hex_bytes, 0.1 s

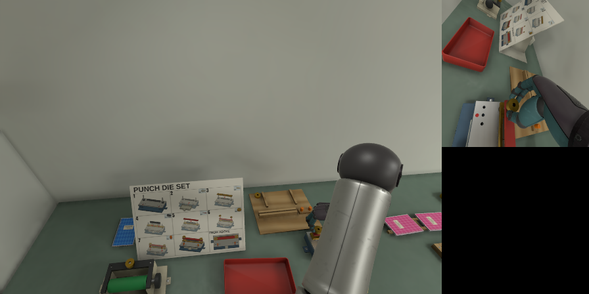R 371 739 446, 0 100 0, -94 0 35, 21, tips 15 26 124, 24 62 125, 6 62 125, -10 43 56, -22 42 50. Base. Camera 847, 0 61 79, 100 0 0

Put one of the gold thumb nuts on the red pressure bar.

7FD8057FE7F37ECAAFF00800800800800800800800800800800800800800800800800800800
